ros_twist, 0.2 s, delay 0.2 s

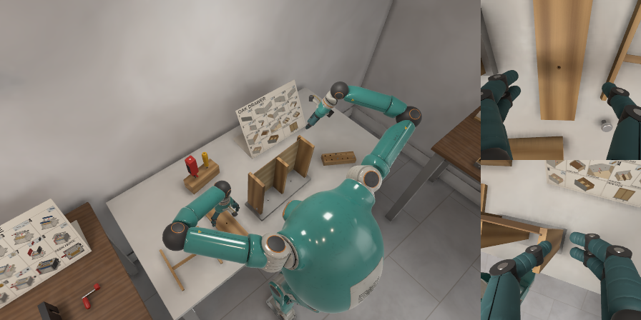R 421 -325 338, 28 23 -93, 33 -94 -13, 24, tips 0 -21 146, 12 20 146, -12 20 146. L 389 210 100, 0 1 -100, -5 100 1, 112, tips 0 65 146, 12 -64 147, -12 -64 147. Base. Camera -181 536 1403, 48 -36 -80, -61 -79 -2

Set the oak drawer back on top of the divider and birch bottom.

right_twist: {linear: {x: 0.000, y: 0.000, z: 0.000}, angular: {x: 0.00, y: 0.00, z: 0.00}}
right_gripper: {position: 0.024}
right_thumb: {thumb_x: 0.000, thumb_y: 0.000, thumb_z: 0.000}
right_index: {index_x: 0.000, index_y: 0.000, index_z: 0.000}
right_middle: {middle_x: 0.000, middle_y: 0.000, middle_z: 0.000}
left_twist: {linear: {x: 0.000, y: 0.000, z: 0.000}, angular: {x: 0.00, y: 0.00, z: 0.00}}
left_gripper: {position: 0.112}
left_thumb: {thumb_x: 0.000, thumb_y: 0.000, thumb_z: 0.000}
left_index: {index_x: 0.000, index_y: 0.000, index_z: 0.000}
left_middle: {middle_x: 0.000, middle_y: 0.000, middle_z: 0.000}
cmd_vel: {linear: {x: 0.000, y: 0.000}, angular: {z: 0.00}}
